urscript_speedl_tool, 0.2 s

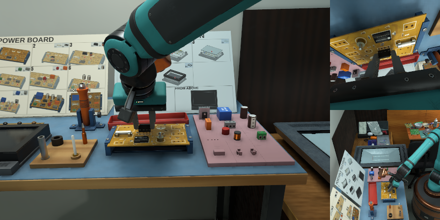R -57 230 567, 0 86 51, -100 0 0, 29. Camera 283, -1 33 94, 100 2 0

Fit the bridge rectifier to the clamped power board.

speedl(in_tool([0.008, 0.001, 0.014, 0.00, 0.00, 0.00]), a=5)
rq_move(206)
